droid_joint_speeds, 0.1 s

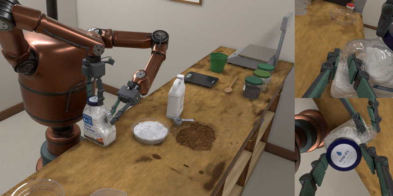R joints 145 63 -130 119 -49 62 159, 394 -130 213, 0 0 -100, 97 -24 0, 72. L joints 84 54 -97 114 -8 10 -96, 480 -122 129, 1 -91 -42, -100 0 -1, 20. Torso joints 408. Camera 1224 -1020 881, -46 75 -48, 84 55 5

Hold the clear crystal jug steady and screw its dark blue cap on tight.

[0.08, -0.04, -0.11, 0.01, 0.06, -0.06, 0.47, 0.54, 0.00, 0.00, 0.00, 0.00, 0.00, 0.00, 0.00, 1.00, 0.000]
